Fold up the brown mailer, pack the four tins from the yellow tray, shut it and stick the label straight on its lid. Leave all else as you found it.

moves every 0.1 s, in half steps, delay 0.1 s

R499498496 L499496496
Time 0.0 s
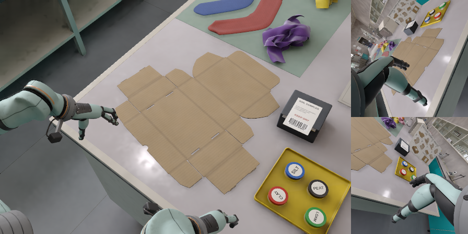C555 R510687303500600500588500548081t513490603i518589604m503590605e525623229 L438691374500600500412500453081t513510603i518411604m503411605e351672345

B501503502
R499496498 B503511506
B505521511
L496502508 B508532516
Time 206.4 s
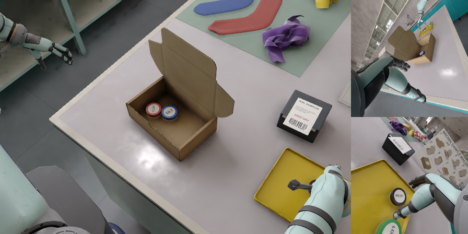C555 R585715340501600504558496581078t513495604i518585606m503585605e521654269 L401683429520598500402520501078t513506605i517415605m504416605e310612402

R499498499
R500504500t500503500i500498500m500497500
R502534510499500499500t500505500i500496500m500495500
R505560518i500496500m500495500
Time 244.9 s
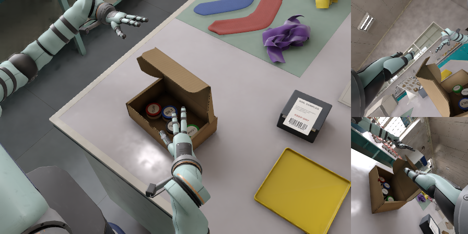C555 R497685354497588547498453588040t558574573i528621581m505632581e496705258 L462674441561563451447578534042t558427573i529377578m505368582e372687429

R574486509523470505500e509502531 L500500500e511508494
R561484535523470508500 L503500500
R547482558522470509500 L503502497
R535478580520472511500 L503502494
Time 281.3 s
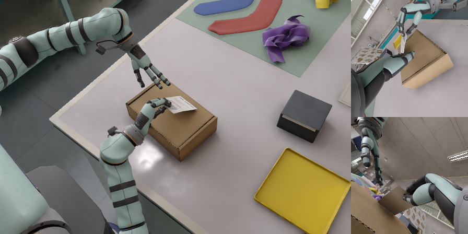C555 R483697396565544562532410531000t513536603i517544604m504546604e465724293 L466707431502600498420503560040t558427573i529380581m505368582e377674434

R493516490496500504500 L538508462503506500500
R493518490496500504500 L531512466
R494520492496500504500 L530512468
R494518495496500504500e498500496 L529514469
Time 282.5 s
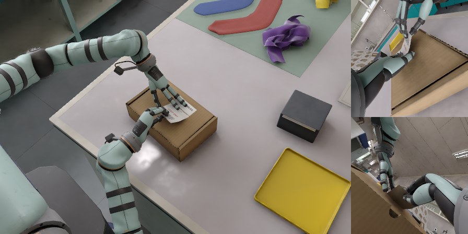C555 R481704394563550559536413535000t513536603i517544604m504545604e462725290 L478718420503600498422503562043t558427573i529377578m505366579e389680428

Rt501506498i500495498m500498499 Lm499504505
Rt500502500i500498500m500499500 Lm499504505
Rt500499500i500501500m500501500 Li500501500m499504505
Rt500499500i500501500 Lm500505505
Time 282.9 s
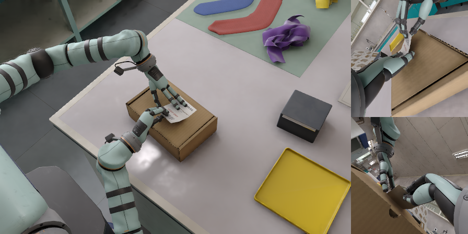C555 R481704394563550559536413535000t513535604i518545605m503545604e462725290 L478717420503600498422504562042t558427573i529377577m505367580e388681428

Rt500498500i500502500m500502500 Li500500501m500505505
Rt500497500i500503500m500503500 Lm500505505
Rt500493500i500506500m500506500 Lm499506505
Rt500490500i500507500m500507500 Lm499505505
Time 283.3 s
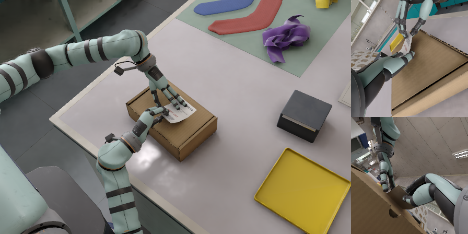C555 R481704394563550559536413535003t512533604i518548605m503548604e462725290 L478717420504600498422504562042t558427573i529377578m505367581e388681428

Rt500489500m500506501 Lm499505505
Rt500491500i500504500
Rt500493501i500502501 Lm500506507
Lm500506508
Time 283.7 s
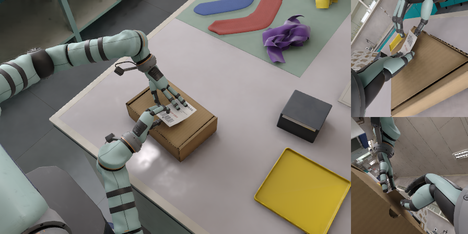C555 R481704394563550559536413535021t513521604i518554605m503555605e462725290 L478718420503600498422504563042t558427573i529377577m505367579e389681428

Rt500498501
Rt500501501 Lm500507509
R498498496t500502500 Li501501501m500507510
R491500489499500504500t500503500 Lm500508510
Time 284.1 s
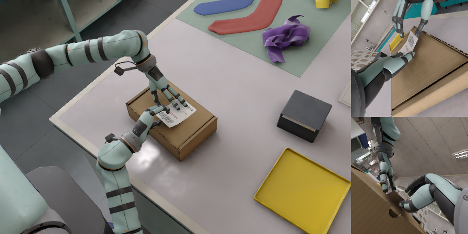C555 R481704394563550559536413535024t513519605i518555606m503555605e462725290 L478718420503600498422504563042t558427573i529377578m505367579e389681428

R480502481495500506500t500503500
R465496467492500509500t499503500 Li500501501m498508510
R459490459492500509500t500503499 Lm496508510
R474490473 Li499500500m496508510
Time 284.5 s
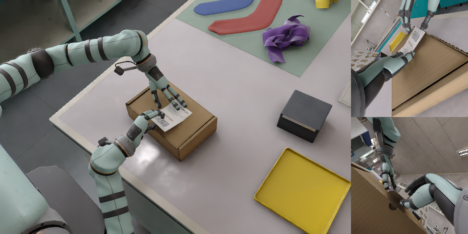C555 R476705389560556557540417539020t513522605i518555606m503555605e458726287 L478717420503600498422504563042t558427573i530378578m507367581e388681428

hold
R500498500499500501500 Lm498508510
hold
Lm497509511
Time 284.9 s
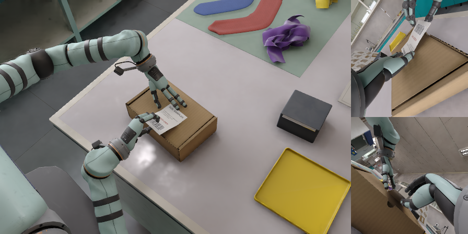C555 R473704387559558556541418540018t513524604i518555606m503555605e455727286 L478717420503600498422504563042t558427573i529378578m506367581e389681428

Rt499500500
hold
R500498500 Lm497509510
hold
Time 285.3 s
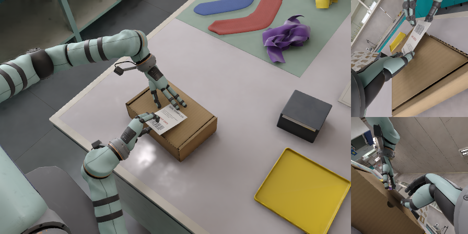C555 R473704387559558556541418540018t512524604i518555606m503555605e455727286 L478717420504600498422504563041t558427573i529378578m505368582e389681428

Rt500499501 Lm497509509
hold
Lm496509510
Rt501500500
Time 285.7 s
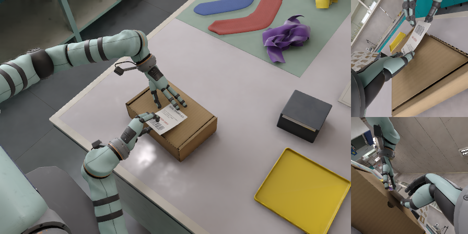C555 R473704387559558556541418540019t512523605i518555606m503555605e455727286 L478717420504600498422504563041t558427573i529378578m505368581e389681428

hold
R506488505493502507500t501507500i500494500m500496501e498498520
R519470515479502522500e485492554
R531470529470500532500t500506499i500493499m500495500e491484580
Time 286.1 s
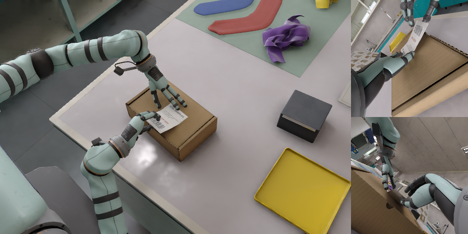C555 R474702388557563553546422543014t513526605i518552606m503553606e455727288 L478717420504600498422504563041t558427573i529378578m505368581e389681428

R541486541467500535500t500500499i500493499m500494499e513474589 Lm497510511
R550512546469500534500t500499500i500494500m500494500e534468578
R553540549470498532500m500495500e554466559
R542550537478500523500i500499500m500499500e556472534
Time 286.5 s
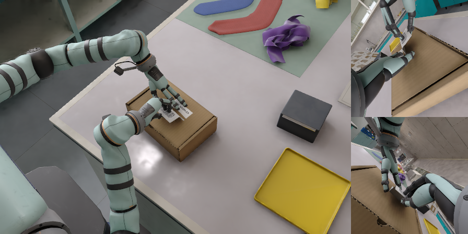C555 R483702397538585536562448559014t513522606i518547606m503550606e457722305 L478717420504600498422504563041t558427573i529378578m503368582e389681428

R529562522486502515500t501513497i499494497m500496499e540490502
R507504507499500501500t501513496i499491496m500493498 L507504507499500501500
R506502508499500501500t501511497 Lm502508510
L500502503m501507509
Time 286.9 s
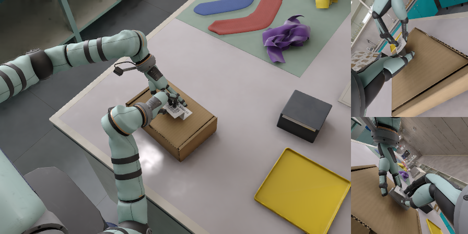C555 R485701399534588533563452561010t512527604i518549606m503551606e463718311 L478717420504600497422505562041t558427573i528377578m504369583e389681427

Li502500500
hold
Lm497506507
R497504494503502497500e508500488 Li502500500
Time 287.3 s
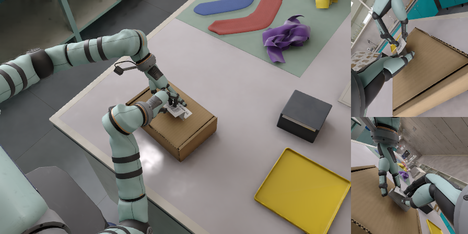C555 R485701399534588533563452561010t512528604i518548606m503551606e462718311 L478717420505600497422505562040t558427573i528377578m505370585e388681428

R494502489507502493500e516504480 Lm499505506
R488500483511502488500e527504471 Lm499505505
R482500481516502482500e529506464 Li499500500m498505505
R482502481519500480500t501507498i500492498m501496499e523508458 Lm498505505
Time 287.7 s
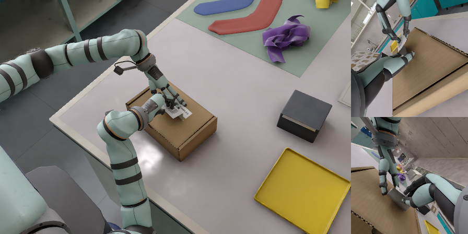C555 R484701397541583539560444557005t513530604i518546605m503548605e466718307 L478717420505600497422506563041t558427573i530377578m505370584e388681428

R481506479521500478500t500507498i500493498e520510458 Li499500500m498504504
R482510481521500478500t500507497i499492497m500497499e520508458 Lm499503503
R485514483521500478500t500508498i499492497m500497499e519506463 Lm499503502
R488514486521500478500t500508497i499491496 Lm499503501
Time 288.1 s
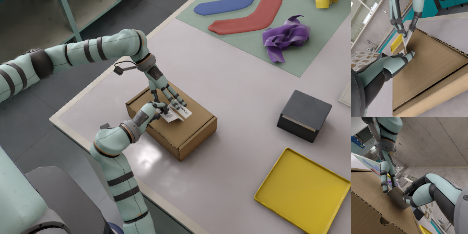C555 R480702394554568550550427546000t513533603i518544605m503545604e470720299 L478717420505600497422506563040t558427573i529379580m504370585e388681428

R490514488518498481500 Lm499502500
R493512490515498484500t500508497m500497499e499504477 Lm499502500
R494510492511500488500e495504482
R494506495507500493500
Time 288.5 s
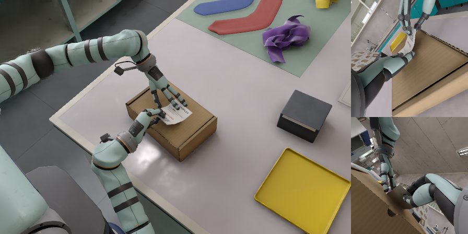C555 R478704392562554558539416537000t513534603i517543605m503544604e472721293 L478717420504600498422505563040t558427573i529378580m505369581e388681428

Li500499498m499502504
hold
hold
R501498499 L503486500i500498497
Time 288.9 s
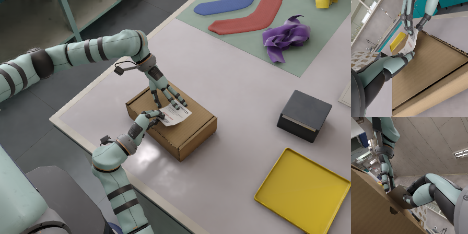C555 R478704392563551559537414535000t512534603i517543605m503544604e472721292 L478717420504600498422504563041t558427573i529379580m505368581e388681428

R504496501 L504476501
R507494504 L506480503i500498497m500500501
R510494507 L506488505i500499498m501498498
R510496510 L507492507
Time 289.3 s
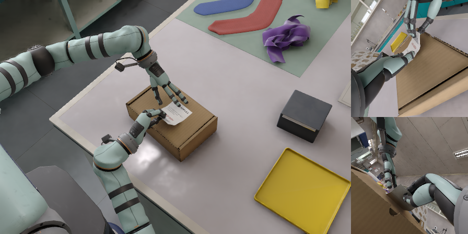C555 R479704393563551559537414535000t512534603i517543605m503544604e472721292 L479714421503600498422504563040t558427573i529379580m504369584e390678428

R510496510m501496498 L509494505
hold
L500498500
hold
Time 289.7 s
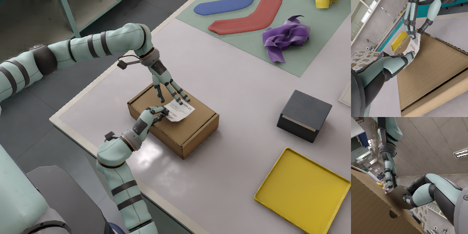C555 R481704395563551559537414535000t512534603i517542604m504544604e473720294 L481714422503600498422503563039t558427573i528379581m505370584e392677428

hold
hold
hold
L487508491503496503500
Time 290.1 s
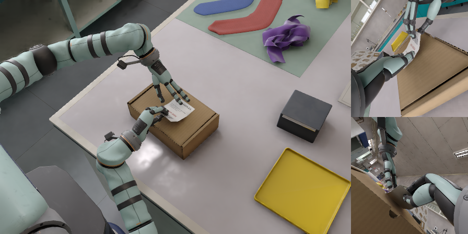C555 R481704395563551559537414535000t513534603i517542604m504544604e473720293 L481714423503600498422503562039t558427573i528379581m505370584e392678428

L474520484506492505500
R499496499t500506498i500493497 L481520488504494504500
L491518495
L497516497
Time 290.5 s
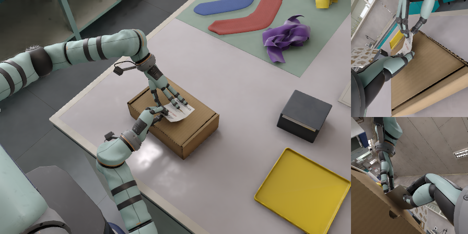C555 R481704395563551559537414535000t512534603i518542604m504543604e473720294 L477717421501600500419501559042t558427573i528378580m503367580e388679428

L500514497i501499498m503502503
L500512497m503503504
Lm504504505
Li502500499m504505506
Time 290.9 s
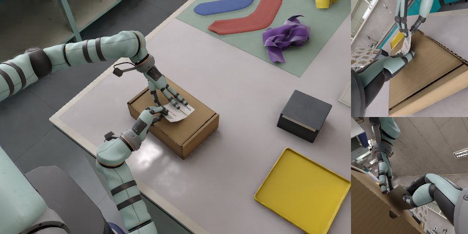C555 R481704395563551559537414535000t512534603i519542604m504543604e473720294 L477718421503600499419503559043t558427573i528377578m503365578e387681428

Rm500496497 Lm504506507
Rt500505498i499495498m500497498 Li501501499m504507507
Rt500502500i499498500m500499500 Li501501499m504507508
Rt500499500i500501500m500501500 Lm504508509
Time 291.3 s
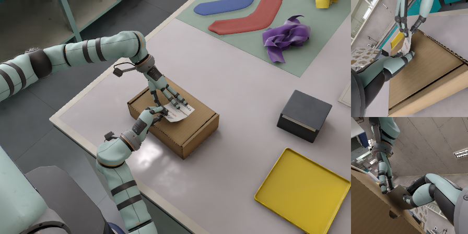C555 R481704395563551559537414535000t512534603i519542605m504543604e473720294 L477718421503600499419503559043t558427573i529377577m504365577e387681428

Rt500499500i500501500m500502500 Lm504509511
Rt500498500i501502500m500502500 Li500502503m504510512
Rt500497500i501503500m500503500 Li500502504m504510513
Rt500493501i501508500m500508501 Lm504511513
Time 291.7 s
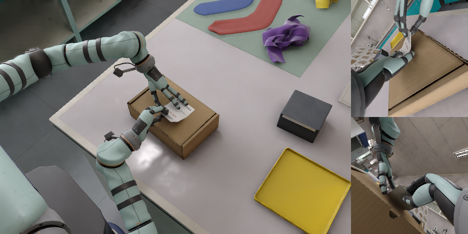C555 R481704395563551559537414535000t512532603i519544605m504545604e473720294 L477718421503600499419503559043t558427572i529377576m504365577e387681428

Rt500490501i500509500m500508501 Lm504512514
Rt500489501i499508501m499507501 Lm505512514
Rt500490500 Lm505512515
Rt500493500i499502500 Lm505513515
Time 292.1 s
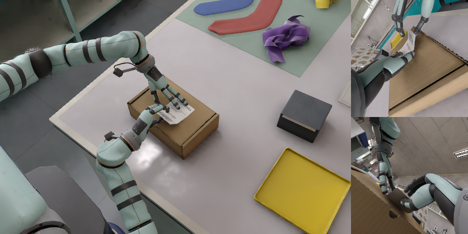C555 R481704395563551559537414535020t513522604i519554605m504554605e473720294 L477718421503600499419503559042t558427572i529377577m504366578e387681428

Lm505514516
Li500501503
Rt501500501 Lm505514516
Rt501501501 Lm505515516
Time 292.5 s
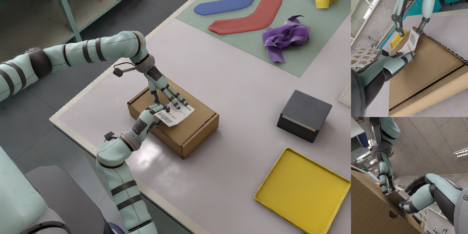C555 R481704395563551559537414535026t513516604i518555605m503555605e473720294 L477718421503600499419504558042t558427572i529377578m504366579e387681428

Rt500502501
Rt500503500 Lm505516517
R500498497t500503500
R494498492t500503500
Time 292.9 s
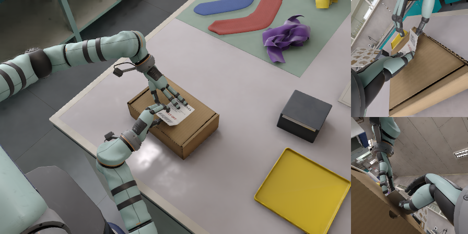C555 R481704395563551559537414535024t513518605i518555605m503555605e473720294 L477718421504600499419504558042t558427572i529378579m504367580e387681428

R487496485t500503499 Li499501501m505516517
R481494479t500504499 Lm505517517
R478494477t500504499
R477492475 Li499500501m499517517
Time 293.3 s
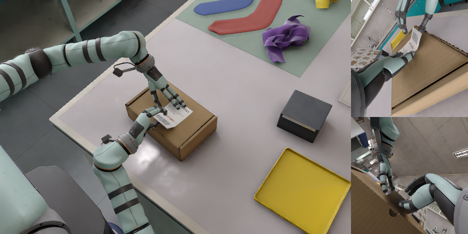C555 R478704392563551559537414535024t513518605i518555605m503555605e472721292 L477718420504600498420504559041t558427572i529378579m512368581e387681428

R475492477t499506499e494504492 Lm494516517
R482492484 Lm489516517
Rt500506498 Lm485515518
Rt500506498 Lm484516518
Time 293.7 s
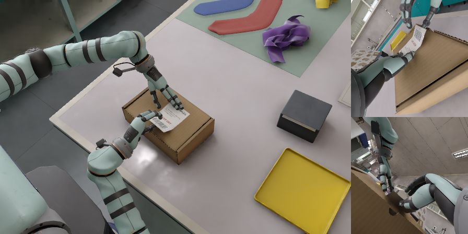C555 R475704389563551559537414535023t513520605i518555605m503555605e471722290 L477718420504600498421504561041t558427572i529377578m519369581e387681428

Lm483516518
Rt500506498 Lm482516517
R500500500492496509500 Lm481516517
R504506504484492518500 Lm483517516
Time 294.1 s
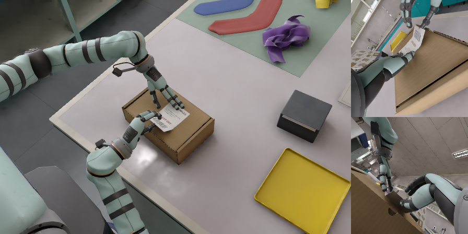C555 R475703388562552559537414536019t513523604i518555605m503555605e471722290 L477717420504600498421504561041t558427572i528378579m511368582e387681428

R509506505478494523500 Lm486517516
R510504507475498526500t499499500 Li500500499m486517516
R507500507475500526500 Lm486517516
R506498505474500525500t499497501e471502533 Lm485517516
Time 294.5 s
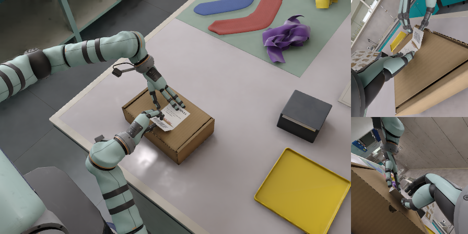C555 R476705389549571550550430550017t513526603i518555605m503555605e468723292 L477717420504600499421504561041t558427572i528378579m507368582e387681428

R506498505474500525500t500497501e473498538 Lm485517516
R506500505475500526500t500497501e477494542 Lm487517516
R504498504475500526500t501498501e483490544
R504498504474500525500t501498501e486486547 Lm492518517
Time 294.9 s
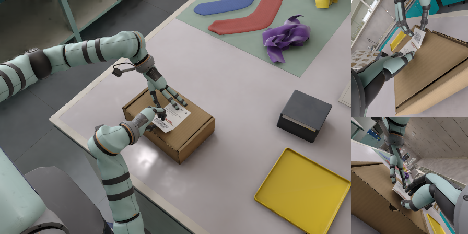C555 R476706390533588535562452562020t512522604i518555605m503555605e462722300 L477717420504600499421504561041t558427572i528378578m501367581e387681428

R503500503475500523500e486486544
R500502500478500521500t502499500e484486537 Lm493518517
R494502495484500518500t502500500e484492526
R493500490489500512500t501501500e486496515 Lm494518517
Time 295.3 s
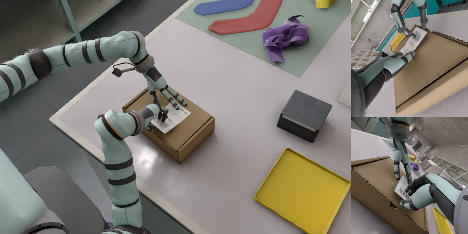C555 R476707390517597518568475569022t513521605i518555605m503555605e459719309 L477717420505600499421504561041t558427572i528378578m502368581e387681428

R496500493t500502500e492498506
R500498497t500503500e497498503 Lm495518517
R501498499499500501500e501500501 Lm495518517
Re501500501 Lm496518517
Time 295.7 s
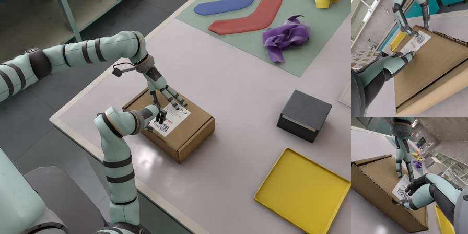C555 R475707388514598515568480570020t513523605i518555605m503555605e457719311 L477717420505600499421504561041t558427572i528378578m502368582e387681428

hold
Rt499500500 Lm496518517
Lm496518517
R503500500 Lm496518517
hold
Lm497518517
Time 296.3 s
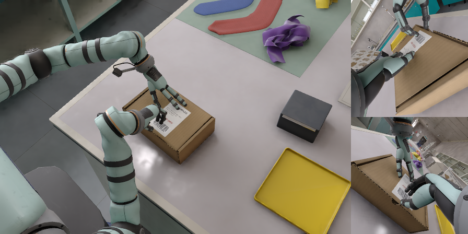C555 R475708388514598514568480570019t513524605i518555605m503555605e457719311 L477717420505600499420504560041t558427572i528378578m503368582e387681428

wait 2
R522496512510500490500t500505500i500496500m500495500e555494485 L499510501
R539494526521498481500e610480474 L499508501
R545500534522496479500t500505500i500496500m500495500e619466475 L500508503m497518517
R544508535519498482500t500505500i500496500m500495500e593464483
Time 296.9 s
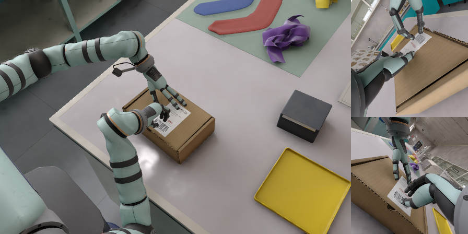C555 R479707392521595522566470569013t513527605i518552605m503552605e469717308 L477717420504600499420504560041t558427572i528378578m504368582e387681428

R528512526512500490500t500505500i500496500m500495500e552478488 Lm497517517
R510512512t500505500i500495500m500495500
R503514503t500504500i500495500m500494500
R500514497t500503501i500495500
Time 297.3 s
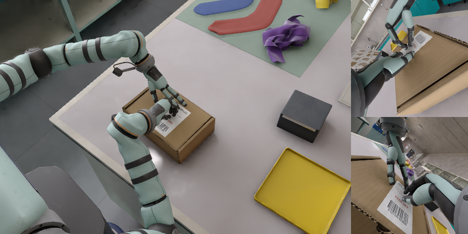C555 R485709397529591530563458566000t513534604i518547605m503546606e482712306 L477717420504600499420504560041t558427572i528378578m504369583e387681428

R494512492t500499500i499498499m500499499
R487510485t500503499i499493498m500496498 Lm498516516
R481510482t501506497i499488496m501494497 Lm498516516
R478508479t501509496i499487495m501492496
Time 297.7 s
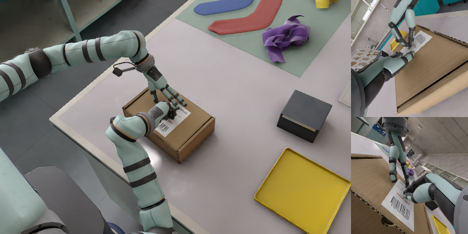C555 R484710395529591531563458565000t513541603i518547606m503545606e481713304 L477717420504600499420504560041t558427572i528378578m505368582e387681428

R479508478e497508486
R481508479m500492497e502504489 Lm497517516
R481506479e495506487
R481506479e490510488
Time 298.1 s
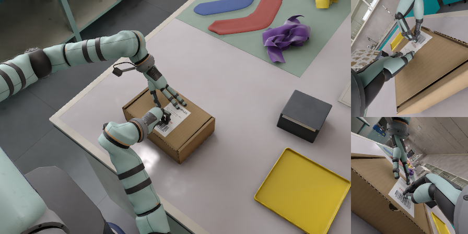C555 R479710391529590531562457565000t511541602i518544605m503545606e479715302 L477717420504600499420504560041t558427572i528378578m505368582e387681428

R488506486 Lm497516515
R496506496
hold
hold
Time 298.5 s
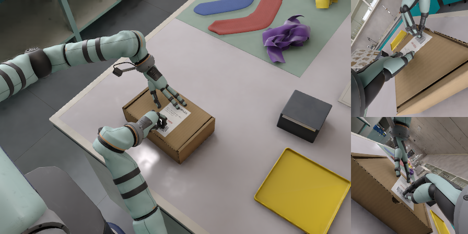C555 R477710388529591531562458566000t511541602i518544605m503545606e478716300 L477717420504600499420503560041t558427572i528378578m505369582e387681428

Lm498515515
hold
Rt502503499i499494498m501494498
Rt502499501i499497499m501496498
R499494499t501493502i500502501m501501500 L499496501
R499474499t500478503i501516502m500515501 L499478501
R507450493499498501500t500468502i501527501m499525501e502492516 L489454503503494506500
R516434480500494500500t500468499i500526499m500525499e520484511 L472434504501486501500m498509508
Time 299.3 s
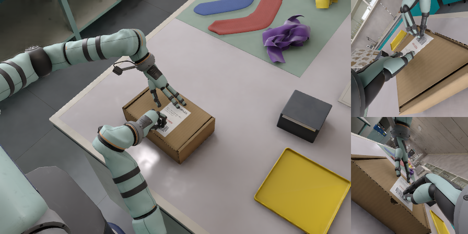C555 R477708388529591530563458566003t512533605i519549607m503548606e477717301 L477715420502600500420502560038t558427572i528378578m504374588e387679429

R527436462500488500500t501479498i499518497m501517498e532486489 L451430503500478494500m500494495
R541450448500484500500t501490499i499508498m501510499e543488463 L432440502498470490500m502487488
R549458439500482500500i499503499m500505499e553486443 L421448503495466487500m502488488
R556464435500480500500t500499500 L418452505494462486500
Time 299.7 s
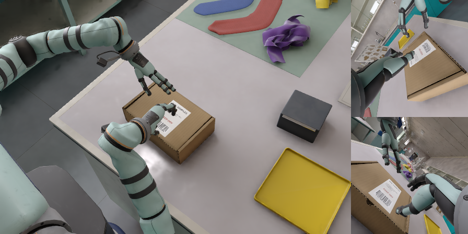C555 R483696381525591532557459571059t513503604i518576606m504574606e483714299 L467701422507600501411506546038t558427572i528378578m503374590e374673434

R559466434500480500500 L415454508494460486500m501497496
R557466433500480500500 L414456507495462487500
R556466435500480500500 L414456507495462487500
R556468435500480500500 L414456507494460486500
